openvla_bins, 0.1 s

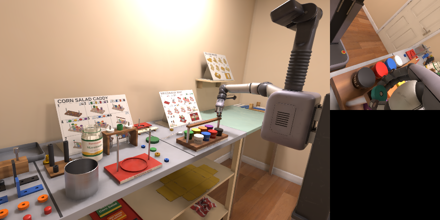R 386 37 1313, -6 97 23, -47 17 -86, 23, tips 13 21 104, 20 56 105, 5 57 105, -8 34 54. Base. Camera 1317, 6 -97 -23

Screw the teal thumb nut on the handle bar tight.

128 128 128 126 164 136 20 129 130 127 128 127 127 128 127 128 128 128 127 128 128 128
